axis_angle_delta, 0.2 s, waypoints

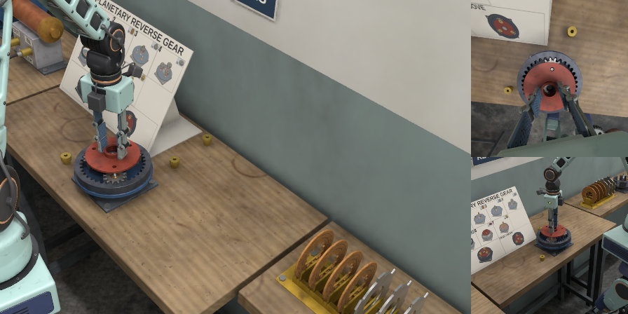R 359 241 113, 0 0 -100, 52 -86 0, 39. Base. Camera -28 -714 934, 48 61 -64, 82 -57 7

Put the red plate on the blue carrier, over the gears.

position: 0.0 0.0 -0.1; rotation: 0.28 -0.96 -0.09 0.1; gripper: 2.9
